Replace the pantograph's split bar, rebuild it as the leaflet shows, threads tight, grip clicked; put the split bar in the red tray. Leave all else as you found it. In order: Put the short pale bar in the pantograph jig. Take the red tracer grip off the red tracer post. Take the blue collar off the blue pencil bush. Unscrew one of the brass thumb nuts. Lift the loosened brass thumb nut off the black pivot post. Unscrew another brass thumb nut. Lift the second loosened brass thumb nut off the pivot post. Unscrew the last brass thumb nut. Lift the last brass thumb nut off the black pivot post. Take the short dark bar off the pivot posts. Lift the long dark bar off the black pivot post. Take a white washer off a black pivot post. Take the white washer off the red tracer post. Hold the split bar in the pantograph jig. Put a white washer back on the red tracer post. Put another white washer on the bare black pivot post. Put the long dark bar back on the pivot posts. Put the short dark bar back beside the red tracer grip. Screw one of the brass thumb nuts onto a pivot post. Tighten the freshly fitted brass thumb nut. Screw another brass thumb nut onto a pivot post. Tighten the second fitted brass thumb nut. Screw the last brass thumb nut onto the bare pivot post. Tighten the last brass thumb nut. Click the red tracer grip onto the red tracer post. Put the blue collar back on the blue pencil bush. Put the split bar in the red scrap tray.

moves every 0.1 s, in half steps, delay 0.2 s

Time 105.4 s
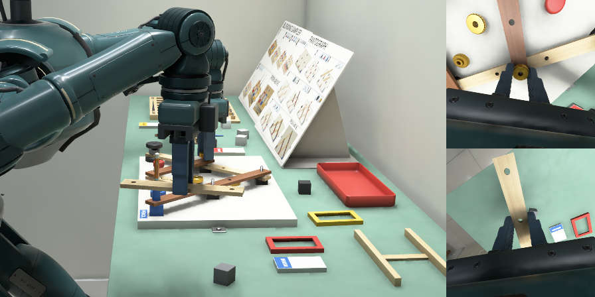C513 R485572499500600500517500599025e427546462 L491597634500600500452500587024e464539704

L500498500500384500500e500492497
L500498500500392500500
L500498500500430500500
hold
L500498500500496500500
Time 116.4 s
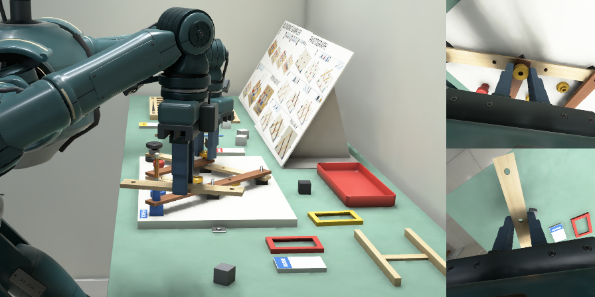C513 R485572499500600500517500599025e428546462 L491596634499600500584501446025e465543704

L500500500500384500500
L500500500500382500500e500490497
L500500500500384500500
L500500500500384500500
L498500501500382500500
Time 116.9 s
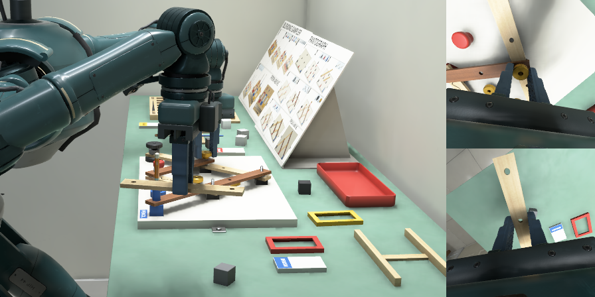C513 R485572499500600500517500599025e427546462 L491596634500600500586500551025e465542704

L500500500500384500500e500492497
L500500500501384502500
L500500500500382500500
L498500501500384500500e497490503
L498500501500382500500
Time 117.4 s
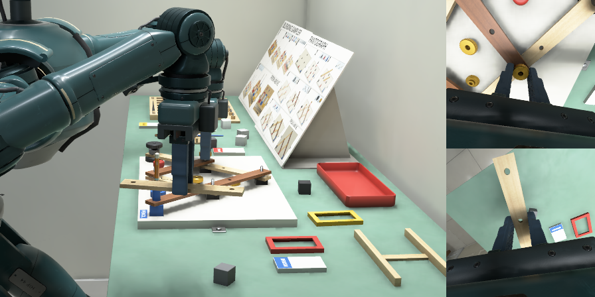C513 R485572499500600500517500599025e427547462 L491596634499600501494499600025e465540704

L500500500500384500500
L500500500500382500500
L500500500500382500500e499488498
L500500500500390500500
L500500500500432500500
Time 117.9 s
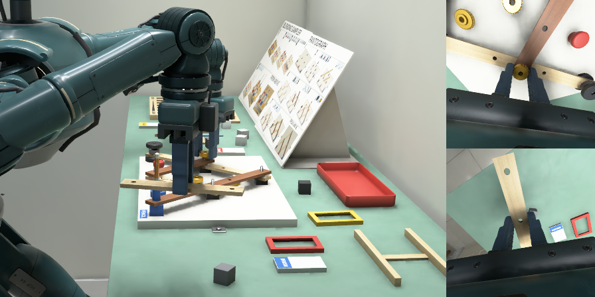C513 R485572499500600500517500599025e427546462 L491596634500600500408500539025e464539704

L500500500500476500500
hold
hold
L500500500500548500510
L500500500500598500507
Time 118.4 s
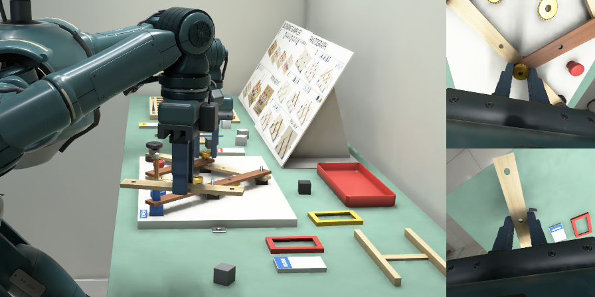C513 R485572499500600500517500599025e428547462 L491596634500600501400500499025e464537704

L501500502500616500500e502506499
L501500502500616500500
L500500500500616500500
L500500500500618500500e502506499
L500500500500616500500
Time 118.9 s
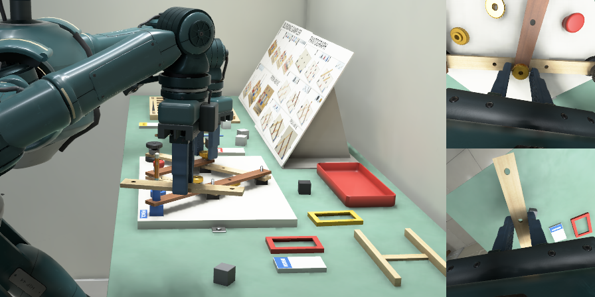C513 R485572499500600500517500599025e428546462 L491596634500600500437499578032e464539704

L500500500500616500500
L500500500500616500500e500500500
L500500500500618500500
L500500500500618500500
L500500500500616500500
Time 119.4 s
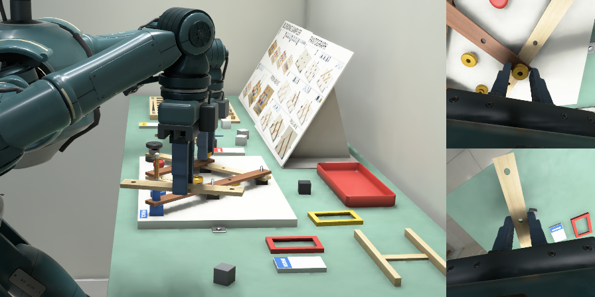C513 R485572499500600500517500599025e427547462 L491596634500600500541500591032e464540704

L500500500500618500500e502504499
L500500500500620500500
L500500500500616500500
L500500500500616500500e500500500
L500500500500618500500
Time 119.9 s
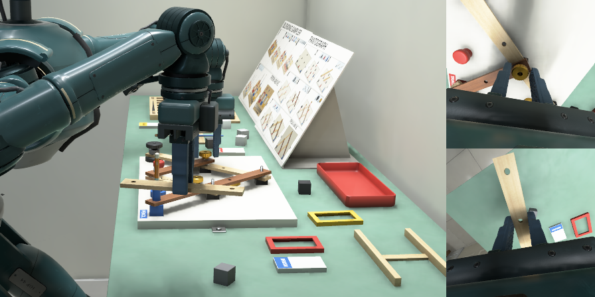C513 R485572499500600500517500599025e428546462 L491596634499600501600501505032e465542704

L500500500500618500500
L498500501500618500500
L500500500499616498500e498500501
L500500500499618498500
L500500500500608500500
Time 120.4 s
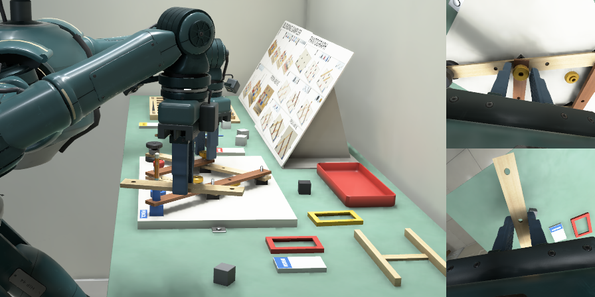C513 R485572499500600500517500599025e428547462 L491596634499600501549501413032e465544704

L500500500500568500500
L500500500500526500500
hold
hold
L500500500500450500488
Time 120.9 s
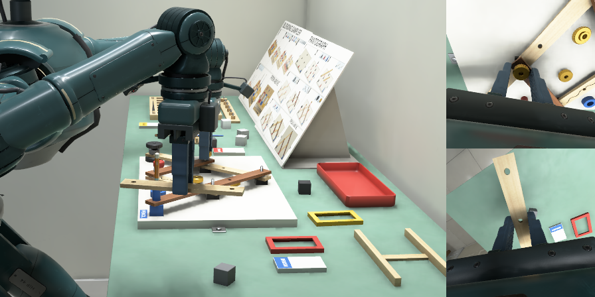C513 R485572499500600500517500599025e428547462 L491596634500600501487501401032e465545704

L500500500500402500500e498490501
L500500500500386500500
L500500500500384500500
L500500500500382500500
L500500500500384500500
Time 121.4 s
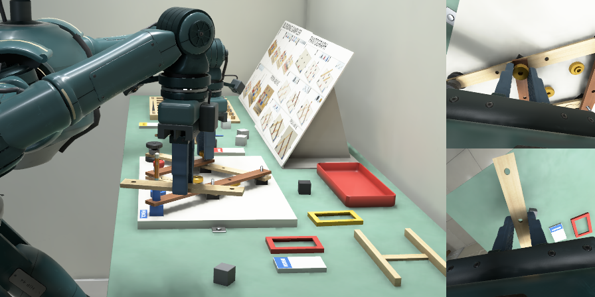C513 R485572499500600500517500599025e428547462 L491596634500600501552501415025e465543704

L500500500500384500500e498488501
L500500500500384500500
L500498500501386502500
L500498500501384502500
L500498500500384500500
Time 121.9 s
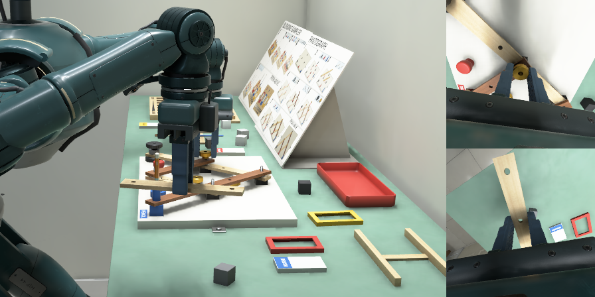C513 R485572499500600500517500599025e427546462 L491596634500600500600500506025e465542704

L500498500500384500500e497488503
L500498500500384500500
L500498500500384500500
L498498501500386500500
L500498503500384500500e499490498
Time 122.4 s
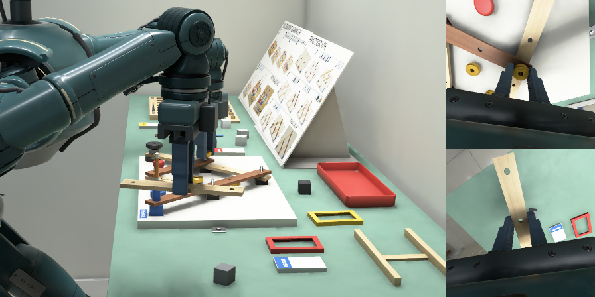C513 R485572499500600500517500599025e428547462 L491596634499600500540500591025e464540704

L501498502501382502500
L500498500501384502500
L500498500502386499500
L500498500502384499500e499484498
L500498500500384500500
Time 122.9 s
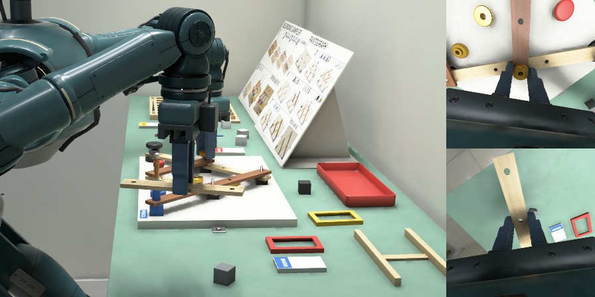C513 R485572499500600500517500599025e427546462 L491596634499600500438499579025e464539704

L500498500500394500500
L498500501500432500500
L500500500500474500500
L500500500
hold
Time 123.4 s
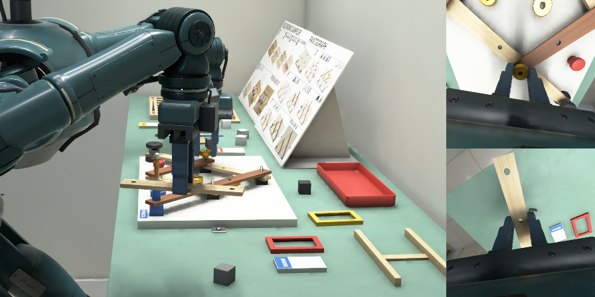C513 R485572499500600500517500599025e428546462 L491596634500600501400500506025e464537704

hold
L500490500
L501478502500502500500
L512470514500506500500
L526468528500512500500
L538478541500522500500
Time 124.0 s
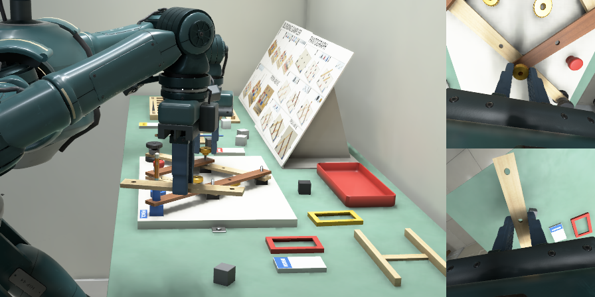C513 R485572499500600500517500599025e428546462 L491593635500600501400500506025e464536704

L544494549500532500500
L543518547500536500500
L537536540500534500500
L522554523500526500500e497522508
L509562508502514499500e503520500
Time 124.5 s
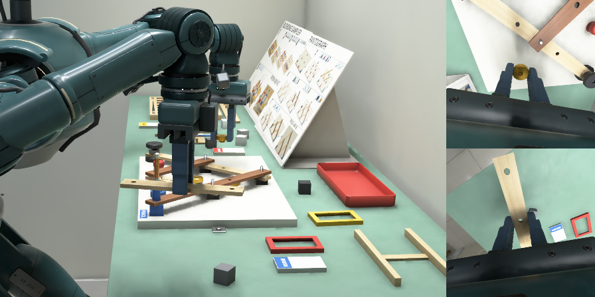C513 R485572499500600500517500599025e428546462 L501590645500600500404499528025e460537708

L501552502502506499500
L499532498
hold
hold
L500502500
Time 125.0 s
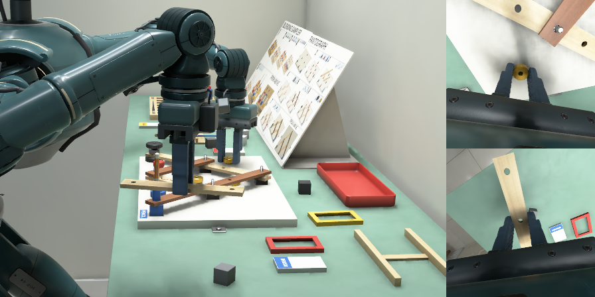C513 R485572499500600500517500599025e427546462 L504604648500600501409499541025e461542709

hold
L500502500500500500513
hold
hold
hold
L500498500
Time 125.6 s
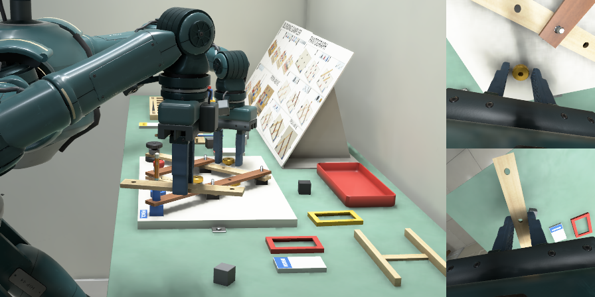C513 R485572499500600500517500599025e428546462 L504604648500600501409499541038e461543709

L500484500
L500466500
L496442495500504500500
L487430488498510501500
L466444463500518500500
L445472442500524500500e514476480
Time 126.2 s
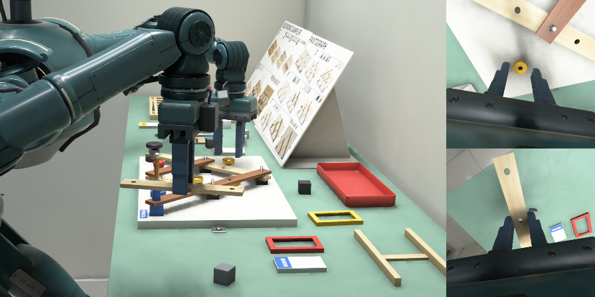C513 R485572499500600500517500599025e428546462 L503597648500600501409500542038e460540709

L434492432500528500500
L432498429500528500500
L435500430498526501500
L440500436500522503500
L455502454501516502500
